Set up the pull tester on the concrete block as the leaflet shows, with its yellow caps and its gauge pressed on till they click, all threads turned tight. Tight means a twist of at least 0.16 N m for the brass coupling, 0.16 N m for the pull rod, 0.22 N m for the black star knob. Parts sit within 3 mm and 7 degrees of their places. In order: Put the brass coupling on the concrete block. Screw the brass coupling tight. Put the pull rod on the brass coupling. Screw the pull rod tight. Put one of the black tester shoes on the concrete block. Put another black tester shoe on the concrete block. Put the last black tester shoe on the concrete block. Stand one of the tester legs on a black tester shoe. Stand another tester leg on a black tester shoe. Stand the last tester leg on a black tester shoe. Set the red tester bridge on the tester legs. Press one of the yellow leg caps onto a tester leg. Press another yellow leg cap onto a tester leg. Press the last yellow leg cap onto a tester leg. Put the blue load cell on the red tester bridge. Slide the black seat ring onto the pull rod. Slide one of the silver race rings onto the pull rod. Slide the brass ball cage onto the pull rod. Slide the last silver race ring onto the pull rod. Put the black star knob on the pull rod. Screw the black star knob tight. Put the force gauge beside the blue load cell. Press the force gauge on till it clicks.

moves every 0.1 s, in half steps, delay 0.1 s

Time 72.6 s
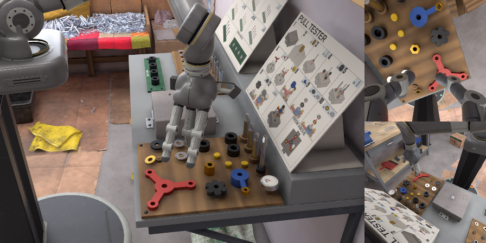C534 R511646452499600500474500403036t500469676i530625657m500529678r470625657e476557540

R520530510500438500500
R512536506500468500500
R503526501499488498500
R499510498
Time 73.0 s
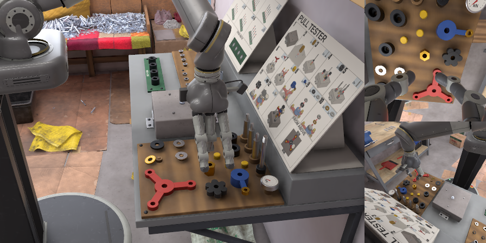C534 R516653455499600500522500402036t500469676i530625657m500529678r470625657e476554538

R497502499502500499500
hold
hold
Re491480500
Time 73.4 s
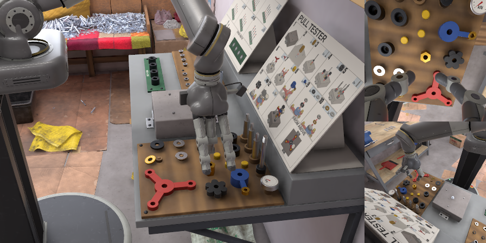C534 R516654455499600500523500403036t500469676i530625657m500529678r470625657e476554538

R498502496e484452486
Re480440477
Re478440473
Re477444471
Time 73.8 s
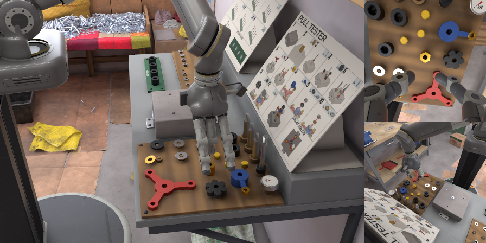C534 R516654455500600500523500403036t500469676i530625657m500529678r470625657e473546533

Re476448469
Re476452469
Re477456467
Re476458465
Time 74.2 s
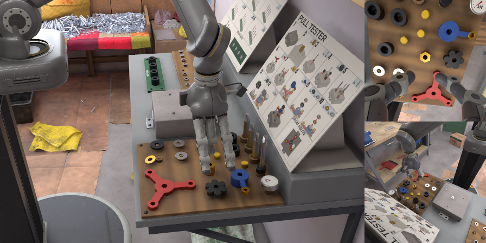C534 R516654455500600500523500403036t500469676i530625657m500529678r470625657e469535524

Re476462465
Re477466467
Re479470466
Re478472464
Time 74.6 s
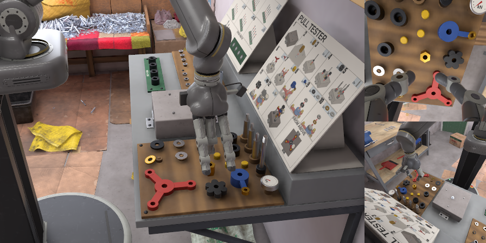C534 R516654455499600500523500403036t500469676i530625657m500529678r470625657e464527514

Re478474464
Re479478466
Re480480468
Re480484468
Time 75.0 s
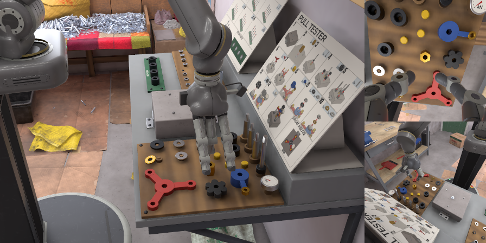C534 R516654455499600500523500403036t500469676i530625657m500529678r470625657e460521504

Re481486469
hold
hold
R500502500
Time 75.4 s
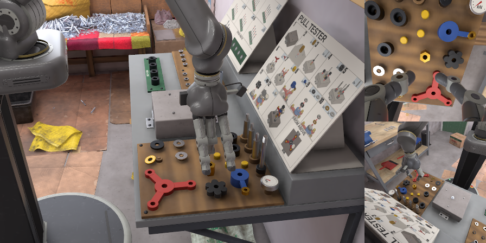C534 R516654454500600500523500403036t500469676i530625657m500529678r470625657e457519497

hold
hold
R500506500500514500500
R503510501500530500500
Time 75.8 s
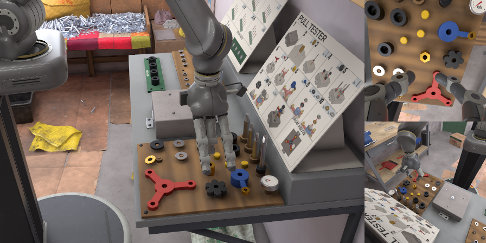C534 R516654454499600500523500403036t500469676i530625657m500529678r470625657e457519497

R507516501500548500500
R509520500500566500500
R509522500500574500500
R510522502499576498500e519520526
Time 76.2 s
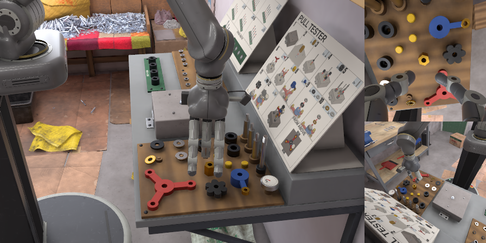C534 R517657455499600500486500401036t500469676i530625657m500529678r470625657e461522501

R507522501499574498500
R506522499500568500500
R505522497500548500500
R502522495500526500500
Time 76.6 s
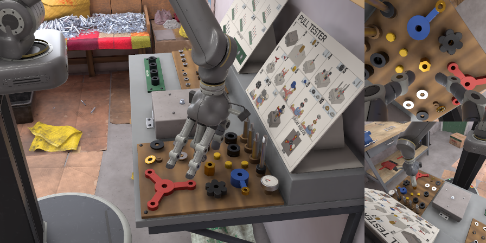C534 R519661456499600500434500424036t500469676i530625657m500529678r470625657e466528506

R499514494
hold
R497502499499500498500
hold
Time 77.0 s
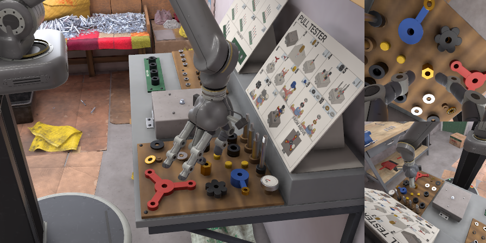C534 R520664456499600500426499433036t500469676i530625657m500529678r470625657e468531507

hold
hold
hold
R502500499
